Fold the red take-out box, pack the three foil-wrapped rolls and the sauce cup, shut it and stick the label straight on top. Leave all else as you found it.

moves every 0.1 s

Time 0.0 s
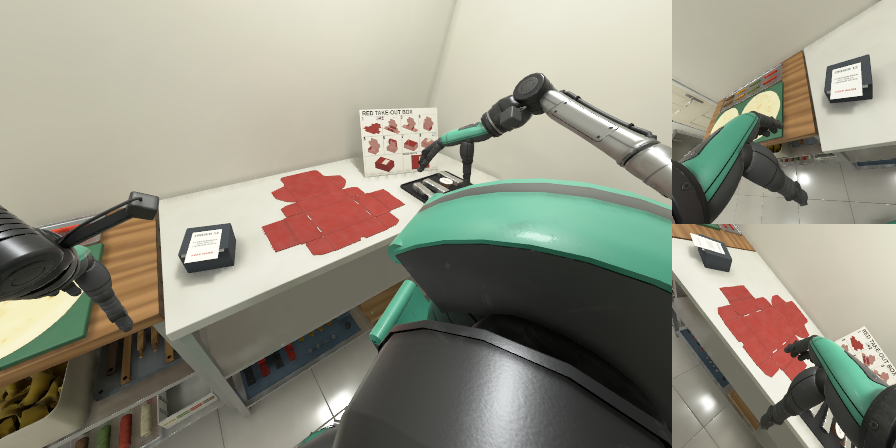C539 R572565386500600500421500561096t515488623i521606624m504606625r487607622l472604602e603531292 L416580299499600500580500439096t515512623i521394624m504394625r487393622l472396602e398549210 E447537

hold
R500503500 L500503500e502511501
R500509500e499508500 L500510500e505530504
R499518500e497516500 L501520501e507547506
R499525500e497522500 L500527501e508555507
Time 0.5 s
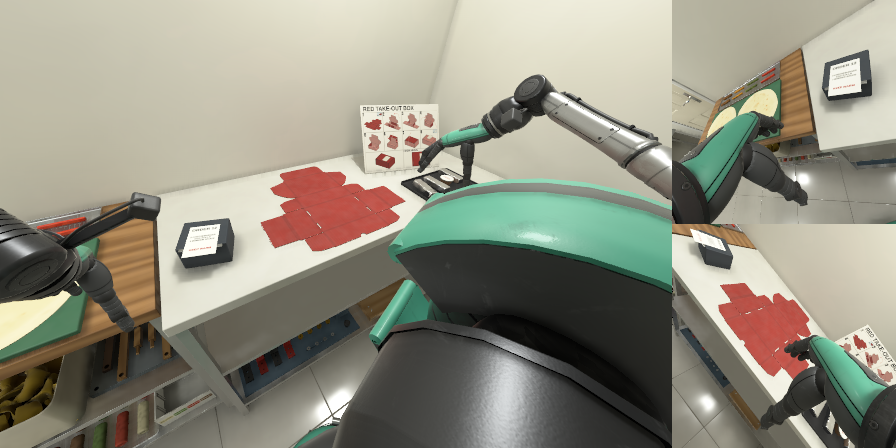C540 R573566385500600500421501561096t515488623i521606624m504606625r487607622l472604602e604530292 L417581298500600499580500440096t515512623i521394624m504394625r487393622l472396602e401555210 E447537

R499528501e496524500 L500529501500501500500e509556507
R500526501500500500500e496524500 L500526501e509551507
R500522500e496523500 L501521500e508545508
R501518499e496522500 L501517500e509542510
R501513499e496522500 L501512500e509540512
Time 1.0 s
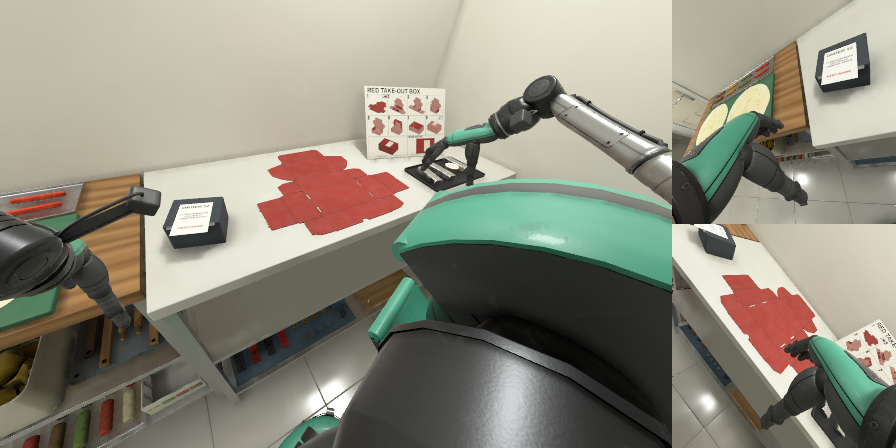C541 R577565382500600500421501561096t515488623i521606624m504606625r487607622l472604602e605529288 L421580295500600499579499439096t515512623i521394624m504394625r487393622l472396602e409568211 E447537

R501505499 L501504500500500501500e510529510
Le507513506
hold
hold
hold
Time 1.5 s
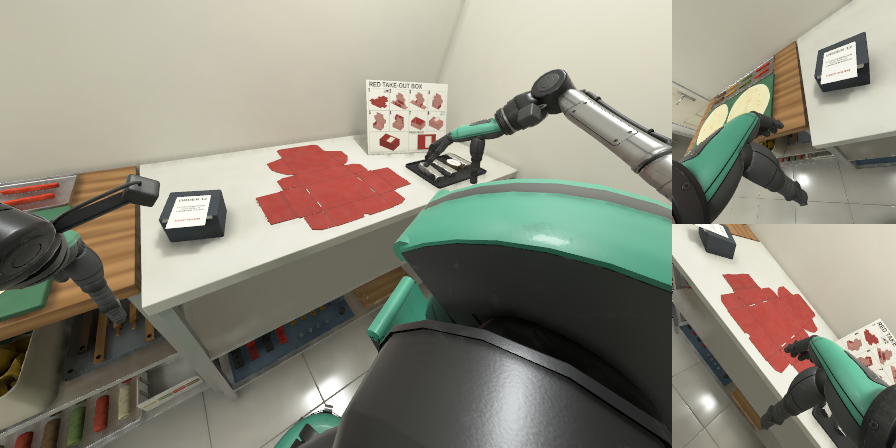C542 R578563381500600500421500561096t515488623i521606624m504606625r487607622l472604602e606529288 L422578295499600499579500439096t515512623i521394624m504394625r487393622l472396602e412572213 E447537

hold
B500497499
B500492497
B500485495
B500479494
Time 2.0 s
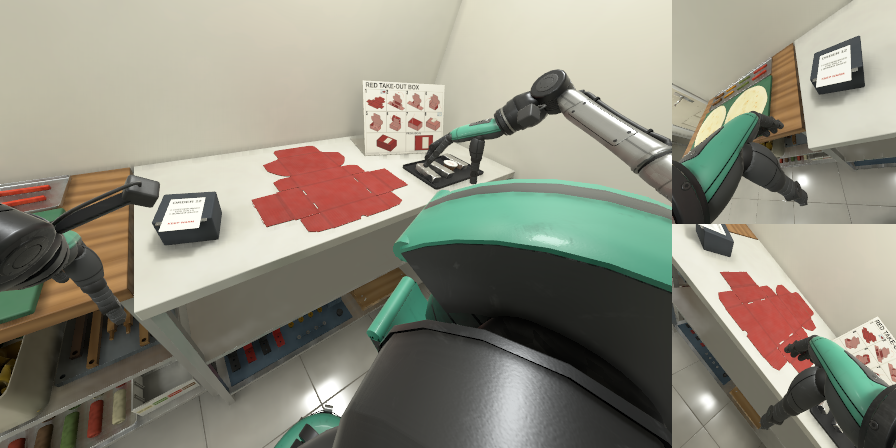C541 R578562381501600500421501561096t515488623i521606624m504606625r487607622l472604602e605530288 L422578295500600499579500439096t515512623i521394624m504394625r487393622l472396602e412572213 E447537

B500473492
B499468490
B499464488
B499460487
B499455486
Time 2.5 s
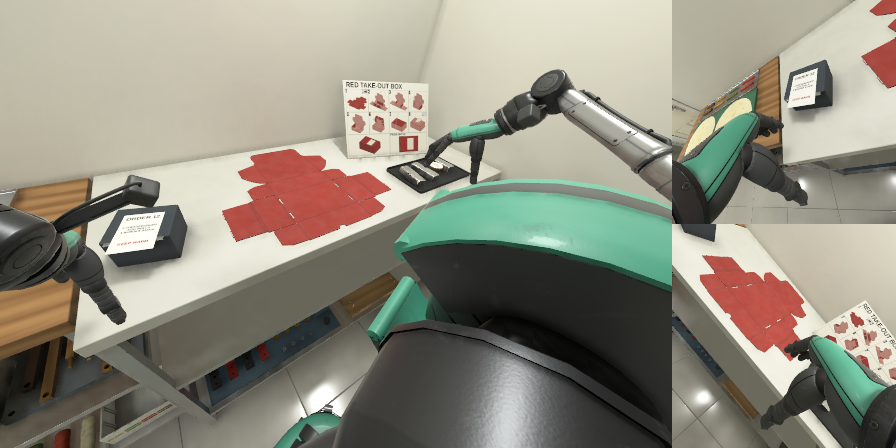C541 R578563381500600500421501561096t515488623i521606624m504606625r487607622l472604602e604529287 L422578295499600499579500439096t515512623i521394624m504394625r487393622l472396602e411572211 E447537

B499451485
B499448483
B499446482
L500499500 B499445482
B499444482
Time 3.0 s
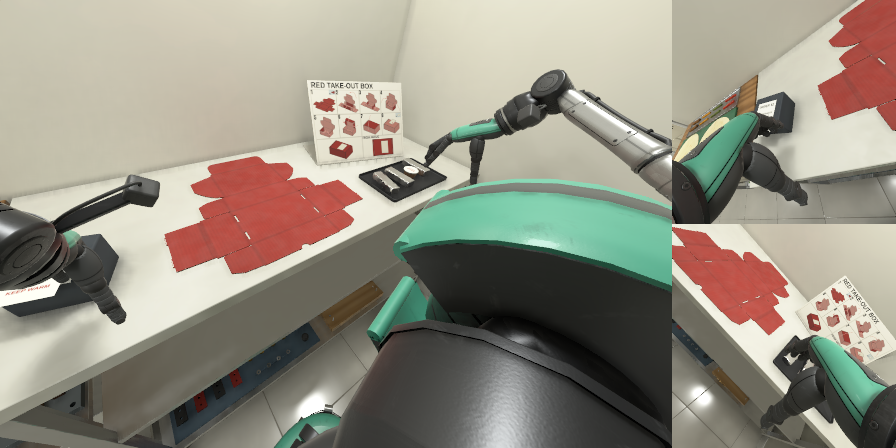C542 R578563381500600500421501561096t515488623i521606624m504606625r487607622l472604602e604529286 L422578295499600499579500439096t515512623i521394624m504394625r487393622l472396602e411572210 E447537

B498443482
B498442482
B498443482
B499445482
B499447483
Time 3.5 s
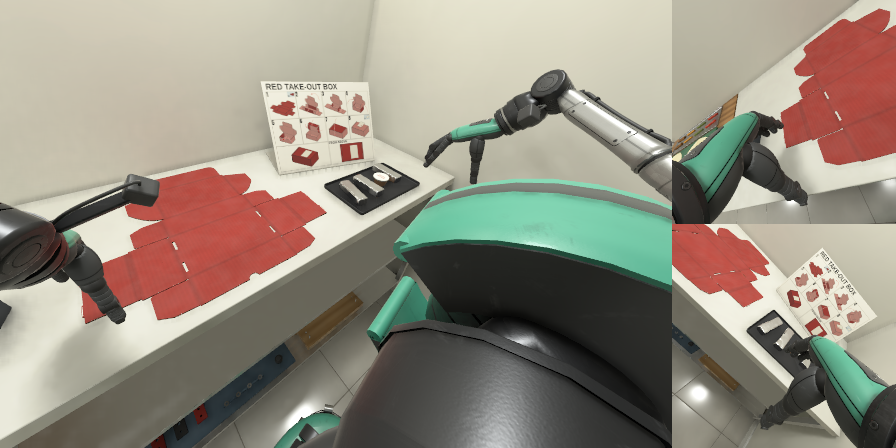C542 R578563381500600499421501561096t515488623i521606624m504606625r487607622l472604602e603529286 L422578295499600499579500439096t515512623i521394624m504394625r487393622l472396602e410572210 E447537

B499449484
B499453485
B499457486
B499461487
B499465489
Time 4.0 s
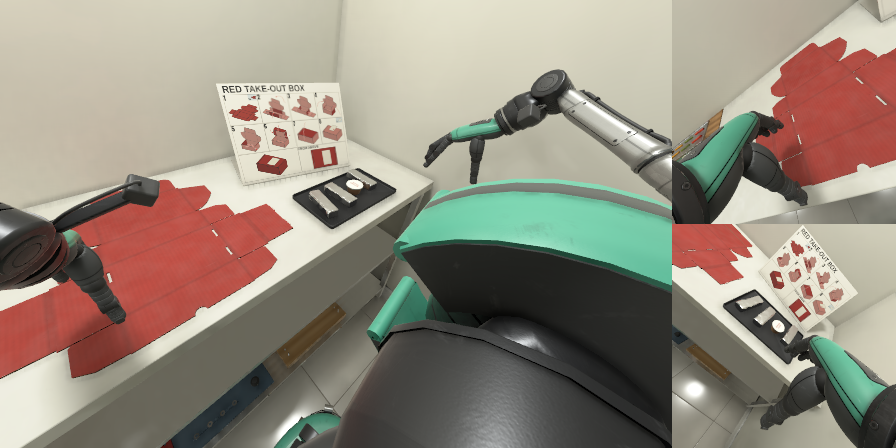C542 R578563381500600499421501561096t515488623i521606624m504606625r487607622l472604602e604529286 L422578295499600499579500439096t515512623i521394624m504394625r487393622l472396602e411572211 E447537

B500470491
B500476493
B500481494
B500487496
hold
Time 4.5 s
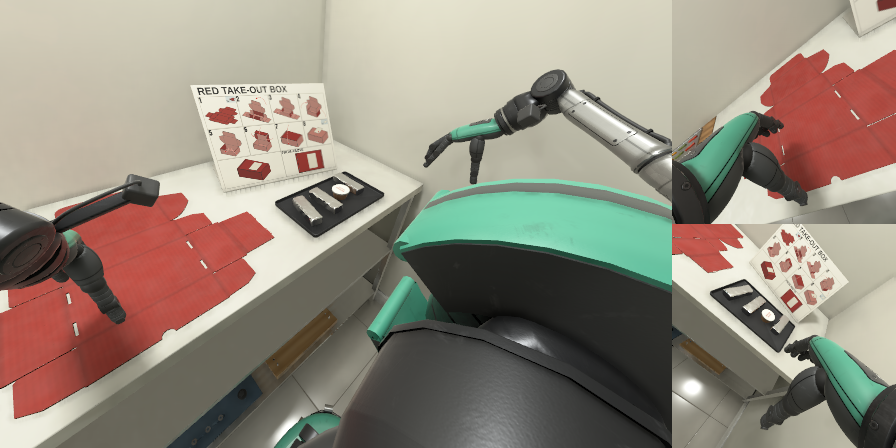C542 R578563381500600499421501561096t515488623i521606624m504606625r487607622l472604602e605529287 L422578295499600499579500439096t515512623i521394624m504394625r487393622l472396602e412572213 E447537

hold
hold
hold
hold
hold
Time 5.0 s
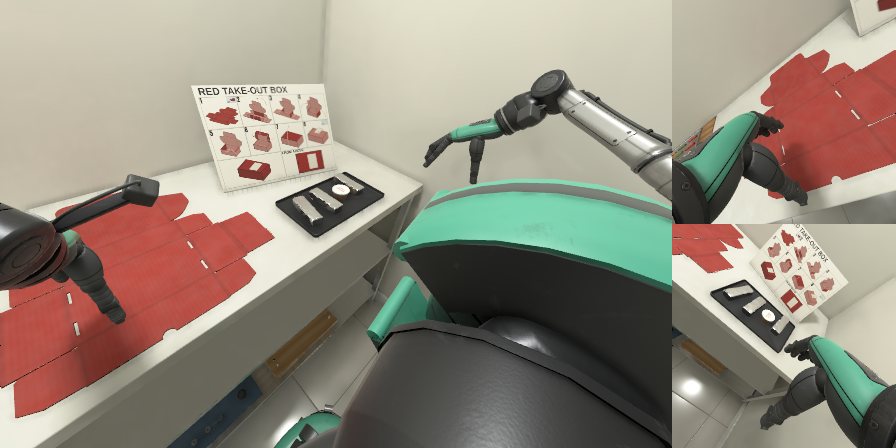C542 R578563381500600500421501561096t515488623i521606624m504606625r487607622l472604602e606529288 L422578295499600499579500439096t515512623i521394624m504394625r487393622l472396602e412572213 E447537

hold
hold
hold
E503501
E521504
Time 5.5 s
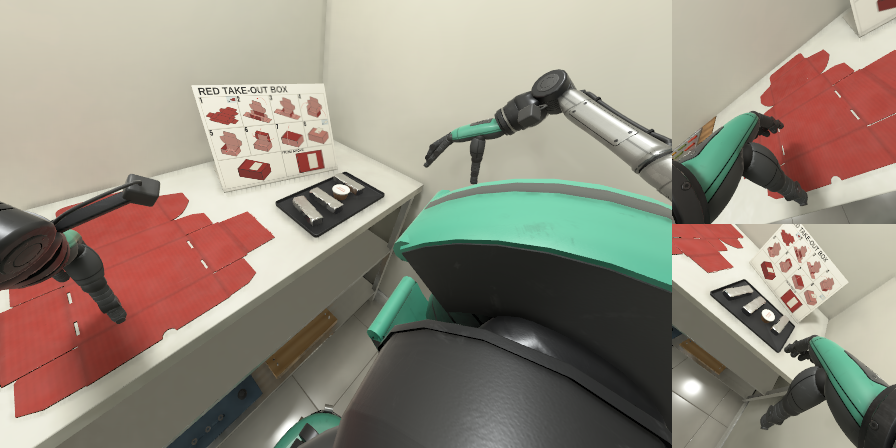C542 R579563381500600500421501562096t515488623i521606624m504606625r487607622l472604602e606529287 L423578295499600499579500439096t515512623i521394624m504394625r487393622l472396602e412572214 E448537

E551510
E586517
E613522
E625525
E618523
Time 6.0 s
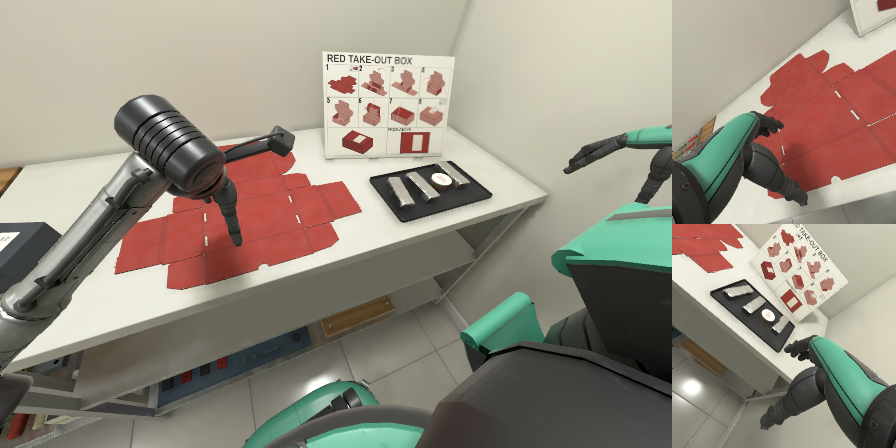C549 R639560330500600499458501591096t515488623i521606624m504606625r487607622l472604602e621527234 L461575324499600500543500410096t515512623i521394624m504394625r487393622l472396602e415570256 E475543

E592519
E556511
hold
hold
hold
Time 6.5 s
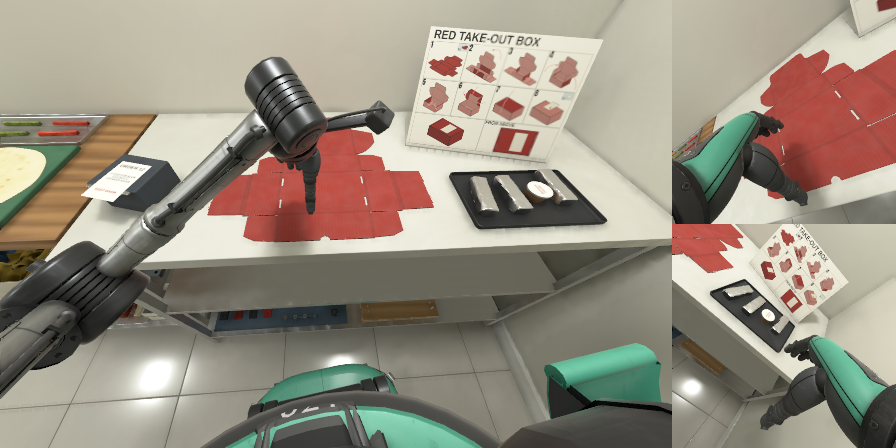C553 R660559292500600499482501598096t515488623i521606624m504606625r487607622l472604602e618526204 L486574331499600500519500402096t515512623i521394624m504394625r487393622l472396602e424568277 E489546

hold
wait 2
L487504510499501500500t500497501i500503501m500504500r500504500l500503502
L474508520498502499500t500495501m500502500r500505500
L463512529498503499500t500481504i500510503m500505501
L458513533498503499500t500497501i500502501m500501500
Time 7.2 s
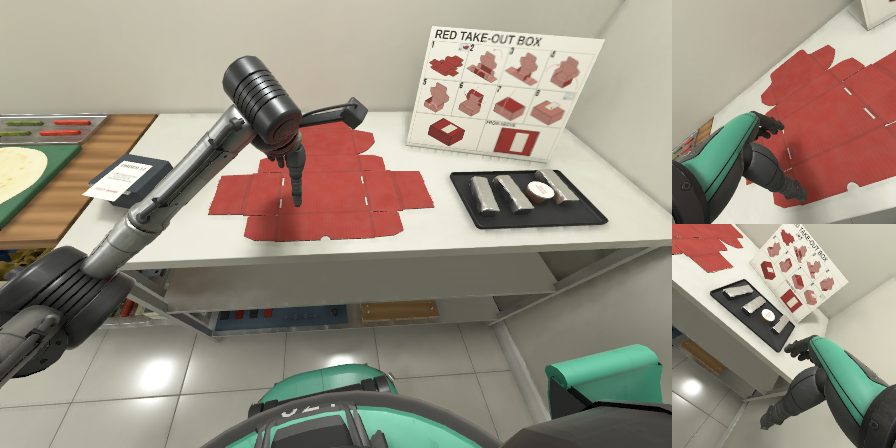C553 R660559292500600499482501598096t515488623i521606624m504606625r487607622l472604602e618526204 L477577338499600498516498401093t515505625i521398626m504397625r488398622l472398604e419569275 E489546

L455514535498503499500t500502500m500502500
L455514535498503499500
L455515535498504499500t500504499
L454515536498504499500
L455514535498503499500
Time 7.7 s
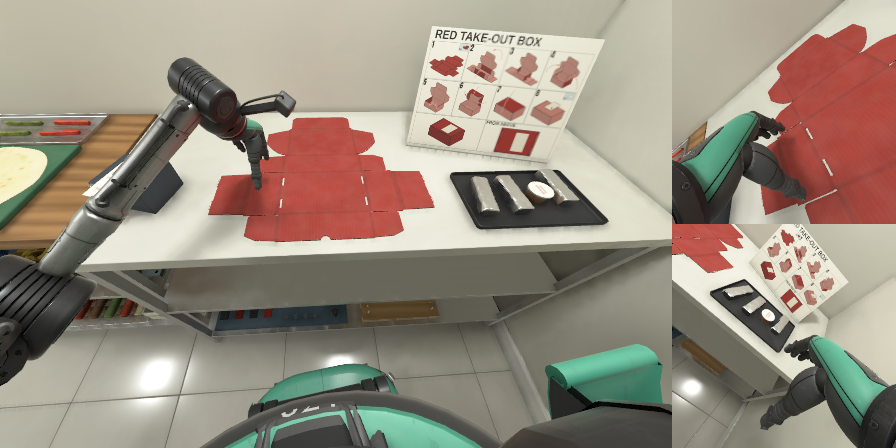C553 R660559292500600499482501598096t515488623i521606624m504606625r487607622l472604602e618526204 L455585355500600492509492401093t515508624i521400626m504398625r488398622l472399604e411567271 E489546

L459512533498503500500
L467509526499502500500
L477507519e497492504
L488503510500501500500
L496501503
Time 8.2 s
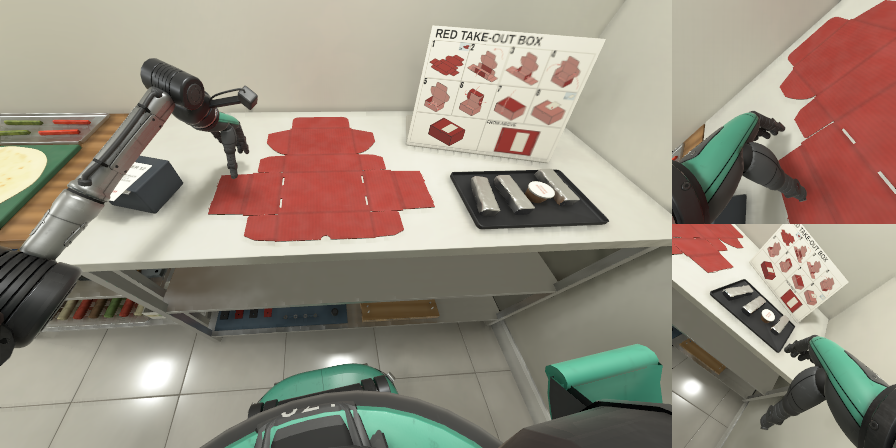C553 R660559292500600499482501598096t515488623i521606624m504606625r487607622l472604602e618526204 L440590367501599489505489401093t515508624i521400626m504398625r488398622l472399604e409562273 E489546

hold
hold
hold
R499499502
R498498507498499499500
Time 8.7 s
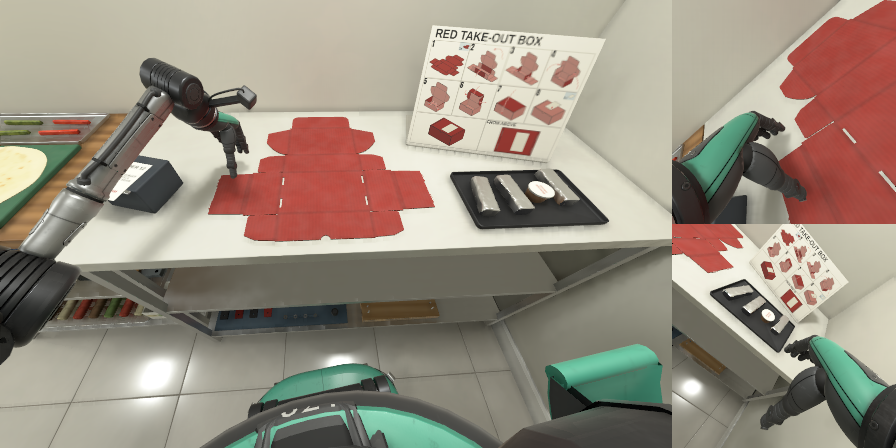C553 R660559292500600499482501598096t515488623i521606624m504606625r487607622l472604602e618525204 L440590367501599489505489401093t515508624i521400626m504398625r488398622l472399604e409562273 E489546

R495497515496499497500
R492497523495498496500
R488496531494498495500e510494523
R485496539493497494500e512494531
R479497546492497492500e513494539
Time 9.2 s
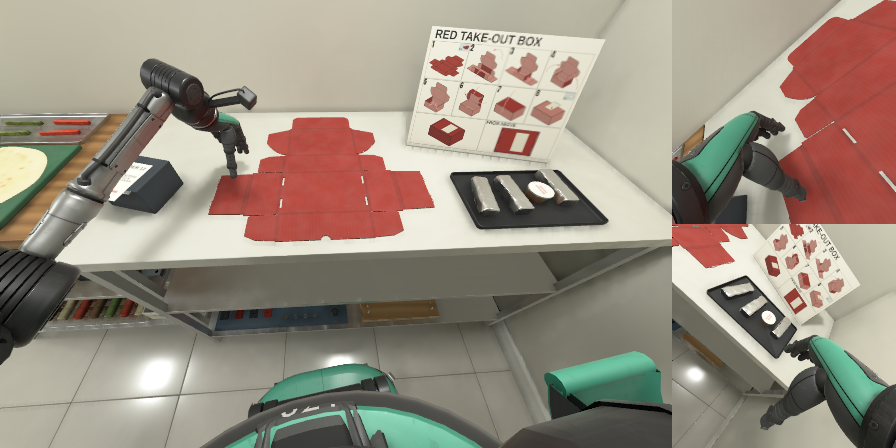C553 R656557305507599490479511597096t515488623i521606624m504606625r487607622l472604602e623522214 L440590367501599489505489401093t515508624i521400626m504398625r488398622l472399604e409562273 E489546

R473500552492497491500
R466503557493497491500
R459507560494497491500
R451511561496498491500
R444515561498498492500
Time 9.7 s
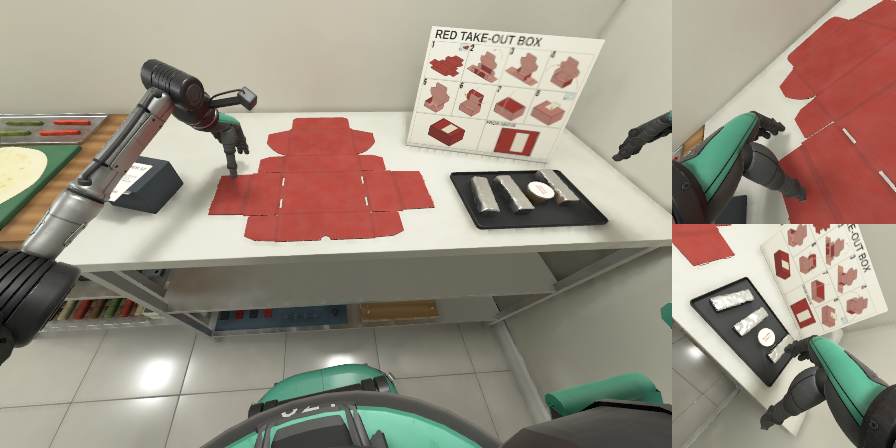C553 R638560333523595479477527594096t515488623i521606624m504606625r487607622l472604602e627522240 L440590367500599489505489401093t515508624i521400626m504398625r488398622l472399604e409562273 E489546

R438518559500499494500
R432522554502499496500
R428525549503500498500
R426527542505501501500e482530548
R426527536506503504500e479536543
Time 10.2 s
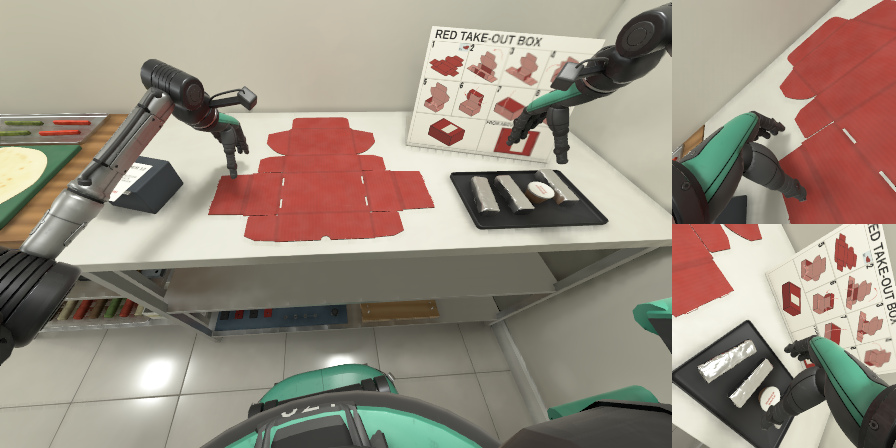C553 R604571360529594481478526594096t515488623i521606624m504606625r487607622l472604602e621533268 L440590367500599489505489401093t515508624i521400626m504398625r488398622l472399604e409562273 E489546

R429528528506505506500e477539535
R433524522506505507500e475537530
R438523516505506508500e475536523
R445521511504507509500e475534518
R452518508504507509500e477531513
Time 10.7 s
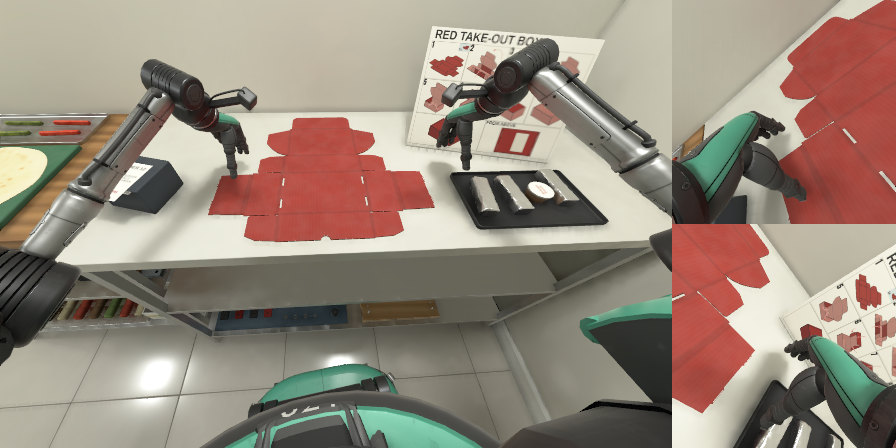C553 R570584371515598487486515598096t515488623i521606624m504606625r487607622l472604602e609552282 L440590367500599489505489401093t515508624i521400626m504398625r488398622l472399604e409562273 E489546

R460515505503507509500e479528508
R468512503502506508500e482523506
R476508502502505506500e486518503
R484506501501503504500e490512502
R491503500500502503500e494507501
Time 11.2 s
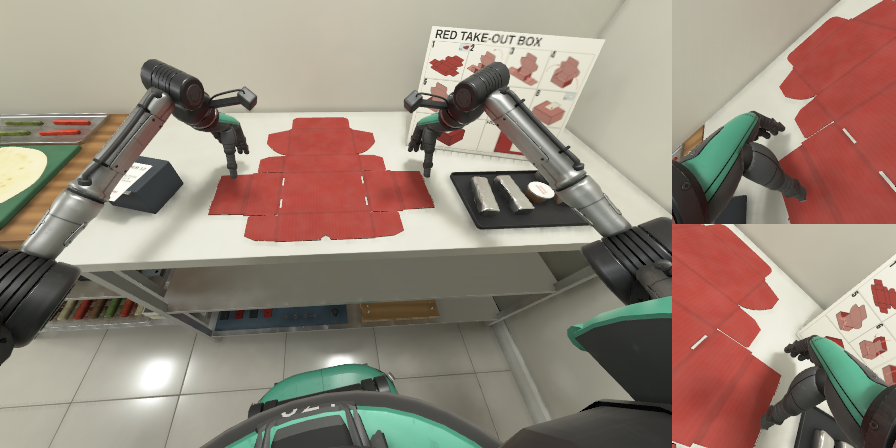C553 R554590373502599489494511599096t515488623i521606624m504606625r487607622l472604602e600563285 L440590367501599489505489401093t515508624i521400626m504398625r488398622l472399604e409562273 E489546

hold
hold
hold
hold
R499501500 L499501499
R495509498t500501500i500497501r500495500l500497502 L494509496500499500500
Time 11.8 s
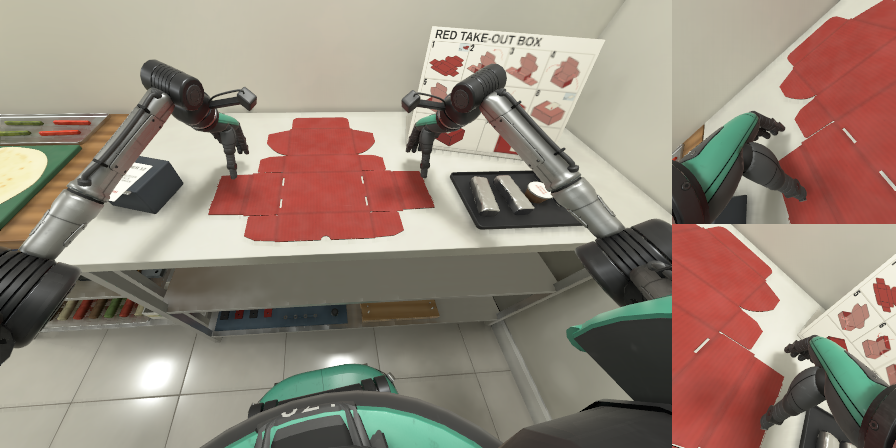C553 R553591373500599489495511599096t515488623i521606624m504606625r487607622l472604602e599563285 L440590367501599489505489401093t515508624i521400626m504398625r488398622l472399604e409562273 E489546

R491519497501499499500t500511503i500494502m500497501 L488519493
R490524496t500502501i500498501m500498500r500499500l500499501 L486525492500499500500
R492522496t500508502i500497501r500499500l500499501 L489524492
R496516494500499500500t500520502i500491502m500496500 L494519492
R499510491t500499500i500500499m500497500 L499512491
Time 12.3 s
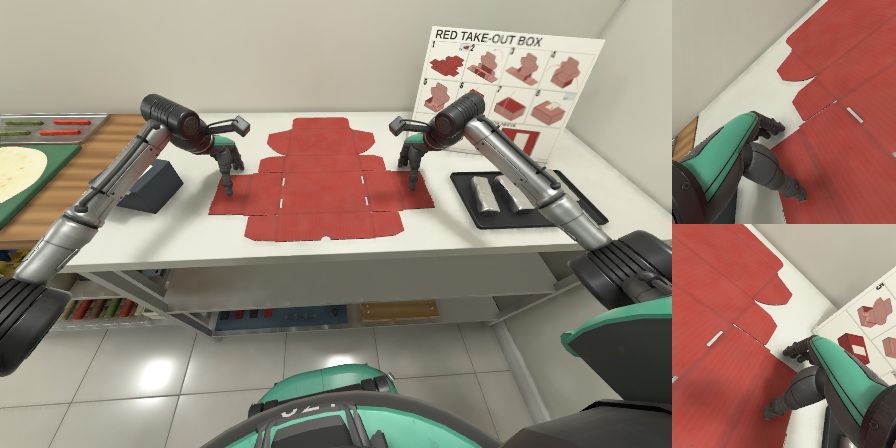C553 R550601370501599490493510599080t515504627i521597627m504603626r488602622l472601604e599567283 L435601363500599489506489401093t515508624i521400626m504398625r488398622l472399604e406567267 E489546

R501504490t500507501i500498500m500497500 L501505489
R501502488t500487498i500506499m500499500 L502502487
R502501486 L501502485
R501501483 L501502483
R502501479 L501502479m500502500
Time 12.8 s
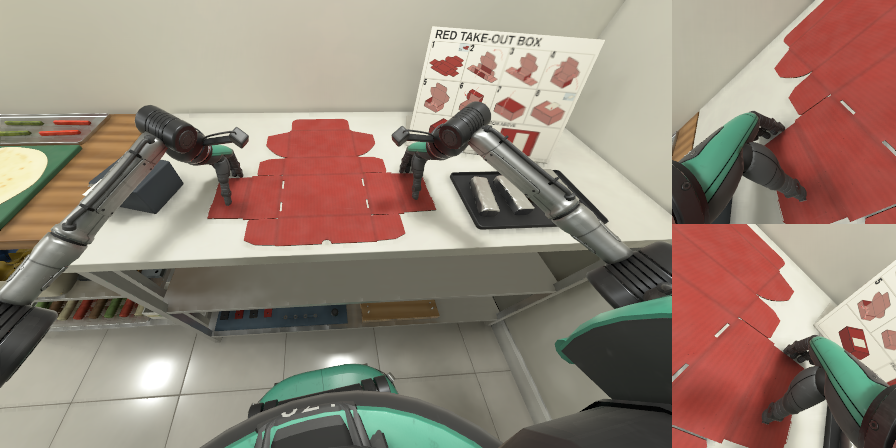C553 R550601364501600491493509599094t515493625i521602625m504602625r488602622l472601604e603567279 L435602356500600491506491401094t515508624i521400626m504397625r488398622l472399604e402570262 E489546

R501501476m500498500 L502502475
R502501473 L502502473i500499499m500503501
R502501472i500498500 L502502472m500503501
R502501472m500498500 L502502472498500499500i500498499
R502501474 L502503473i500497498m500504501
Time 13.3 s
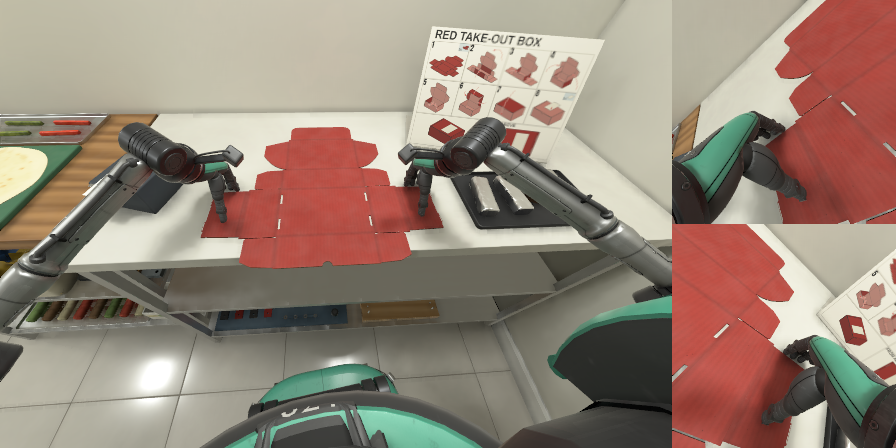C553 R551601351501600491493509599094t515493624i521601625m504602625r488602622l472601604e611564271 L436601343500600491506491401093t515508624i521402626m504397625r488398622l472399604e396572253 E489546

R501501477m500498501 L501503477i500496498
R501499482499500501500t500498500i500502500m500500501r500502500l500502499 L502502481i500495497
R502492494500500504500t500495499i500505499m500504501r500505500l500504498 L506494488i501493496
R503484507502501508500m500505501 L513486493499500500500i501491496m500504501
R503478522505501514500m500504500e506490497 L524483493501500500500i500497498m500501500
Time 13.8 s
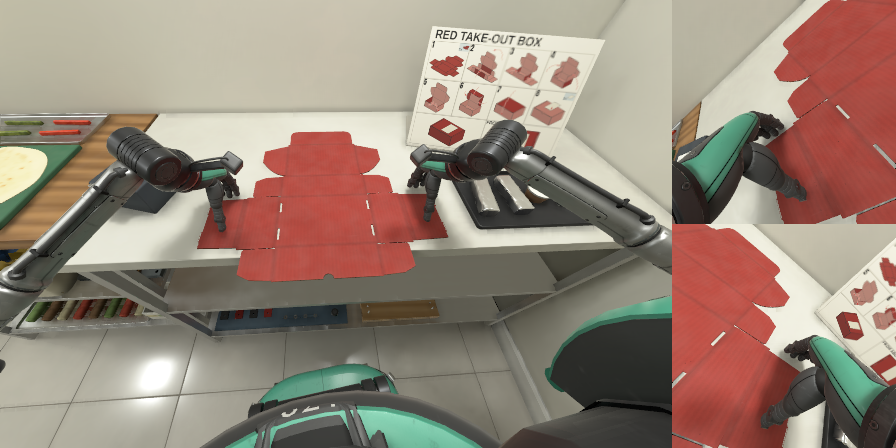C553 R552597347494600493493507600096t515488623i521605624m504606626r487607622l472604602e616558265 L440598336501600491507491401095t515508624i521395623m504401626r488398622l472399604e394572249 E489546

R503478532507502519500 L536487487503500500500i500501501m500498499
R502480542509503523500 L547494479504500501500i500504502
R501484550511504526500 L555499474506501501500e516512506
R500487554512505528500 L558503471507501501500i500502501e519514507
R499490555511506529500 L558504471507500500500e524515508
